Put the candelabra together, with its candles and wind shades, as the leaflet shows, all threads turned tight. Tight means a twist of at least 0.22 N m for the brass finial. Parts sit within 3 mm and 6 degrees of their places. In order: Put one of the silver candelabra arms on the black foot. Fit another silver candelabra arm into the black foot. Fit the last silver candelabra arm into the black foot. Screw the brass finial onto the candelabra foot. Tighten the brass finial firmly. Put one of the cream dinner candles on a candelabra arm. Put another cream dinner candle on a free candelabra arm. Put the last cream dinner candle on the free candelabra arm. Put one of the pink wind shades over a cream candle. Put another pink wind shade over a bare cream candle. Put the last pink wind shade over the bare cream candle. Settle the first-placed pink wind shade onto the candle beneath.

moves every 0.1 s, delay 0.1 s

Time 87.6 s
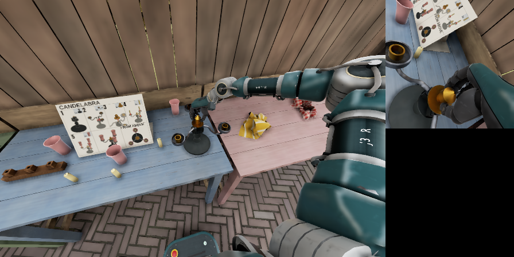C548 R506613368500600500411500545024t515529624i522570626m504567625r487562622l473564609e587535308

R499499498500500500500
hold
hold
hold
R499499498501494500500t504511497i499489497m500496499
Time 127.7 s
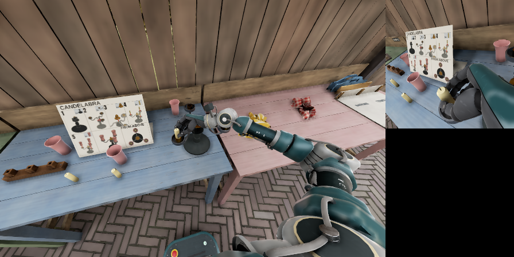C548 R483610343429557459451501587016t516532624i521565625m505563625r487558621l472560609e598587294

R499500498m500497499
hold
hold
Rt500511496
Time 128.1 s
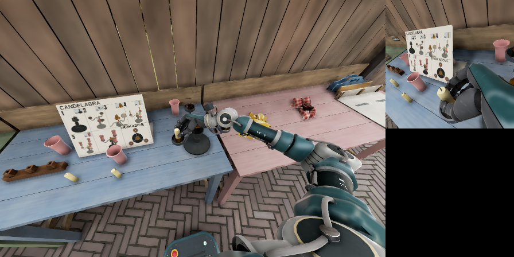C548 R483610343429557459451501587016t516533624i521565625m504564625r487558621l472560609e598587294

Rt500506498i500497499m500498499
R499498498t500499500i500501500m500501500
Rr500501500l500501500
R499497499t500498500i500501500m500502500r500502500l500502500
R499492499t500498500i500502500m500502500r500503500l500503500
R499485499t500497500i500503500m500503500r500504500l500504500
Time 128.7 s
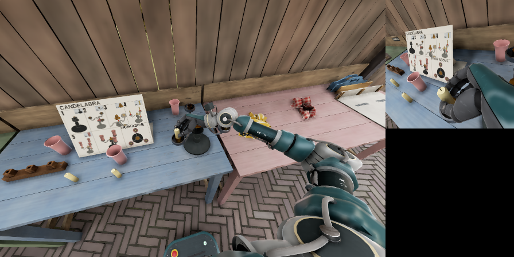C548 R484609343429557459451502587020t516531624i521567626m504566625r487559621l472562609e598586294

R499473498t500493500i500506500m500506500r500511500l500509500
R499462498t499493500i500503500m500505500r500511500l501510500
R499455498l500508500
R499457498
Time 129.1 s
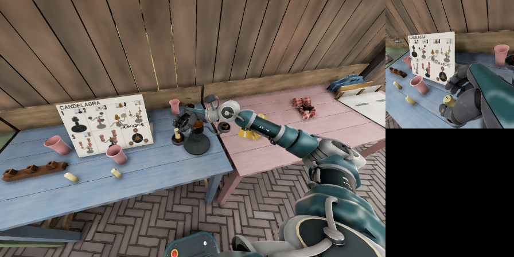C548 R484599343429557459451501587031t516525624i521571626m504571625r487569622l472570610e598583295

R499467499
R499479499
R499490499
R499497498
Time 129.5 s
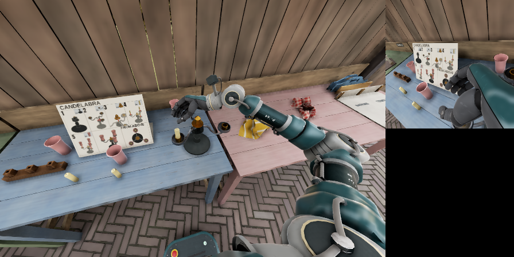C548 R484586343429557459451501587034t515523624i521571626m504572625r487572621l472574610e598579298

hold
hold
B501502500
B504509500
B509519500
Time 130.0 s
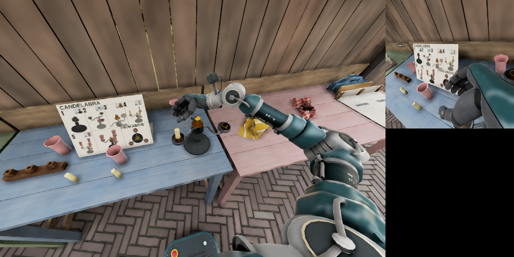C548 R484585343429557459451501587034t515523624i521571626m504572625r487572621l472574610e598579298

B514529500
B519538500
B522546500
B525553500
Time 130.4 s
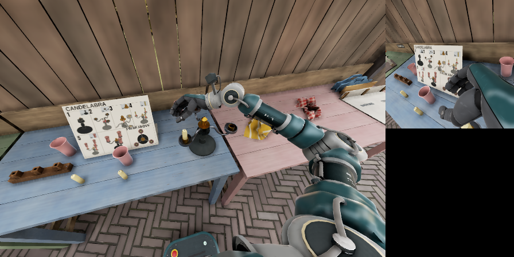C548 R483585343429557459451501587034t515523624i521571626m504572625r487572621l472574610e594579299

B527558500
B530561500
B531563500
B531563500
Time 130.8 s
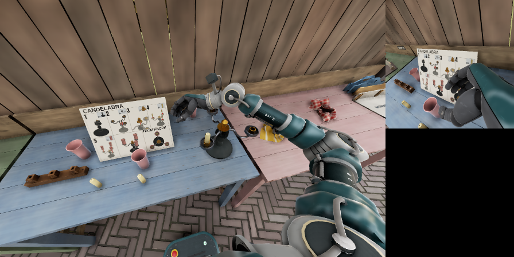C548 R483585343429557459451501587034t515523624i521571626m504572625r487572621l472574610e597579298

B529562499
B528559499
B526555500
B523548500
